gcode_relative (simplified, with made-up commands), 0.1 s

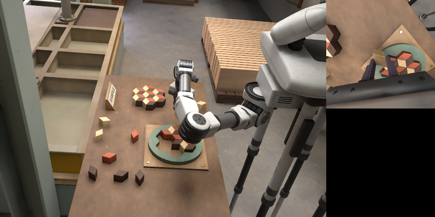R 541 -144 125, 0 0 -100, -83 55 0, 30. Base. Camera 683 1073 1020, -4 -80 -59, -100 -1 9

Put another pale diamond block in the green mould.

G91 G1 X5.9 Y22.8 Z-0.2 A0.2 B-0.1 C0.6 S0.2
